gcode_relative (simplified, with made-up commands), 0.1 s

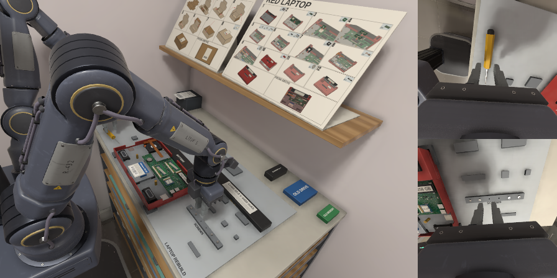R 422 -283 72, 0 1 -100, 1 -100 -1, 18. L 327 298 56, 0 0 -100, 99 14 0, 29. Base. Camera 134 -632 620, 53 64 -55, 81 -58 10

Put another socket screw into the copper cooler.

T1 G91 G1 X-0.2 Y-17.9 Z-4.7
